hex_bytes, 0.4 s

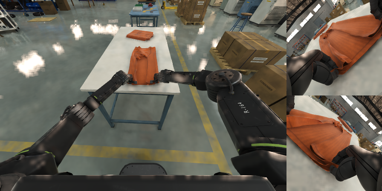R 101 526 579, -2 98 17, -14 -17 98, 1, tips 14 39 99, 17 51 104, 3 53 104, -10 52 103, -23 53 92. L -99 527 571, 2 98 17, -11 18 -98, 0, tips 14 -40 99, 17 -51 104, 3 -53 104, -11 -52 102, -24 -53 92. Base. Head 0 50. Camera 1360, 0 77 64, 100 0 0

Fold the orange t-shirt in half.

7FE820804800800800FE180B83D7E08047D47F77FD7DB7EC8007E18007FE7DC8007F97E5804800800800FFF8007C37E38038257F78088317F77FF81E80280B818800800800800800800
